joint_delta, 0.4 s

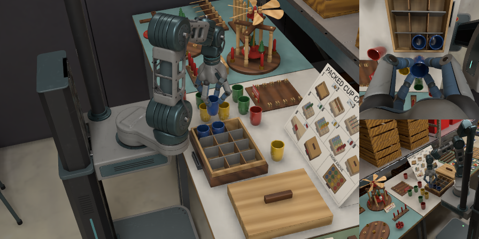R joints 54 -100 2 124 -1 55 -90, 361 84 163, -1 0 -100, -73 69 1, 41, tips 0 -30 157, 31 0 158, 0 30 157, -29 0 158. Torso joints 590. Base. Camera -5 -1197 1142, 14 77 -63, 97 -24 -7

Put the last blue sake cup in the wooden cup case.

R527616547460508492352485t500507498i485500495m500488495r515500495 B500500500
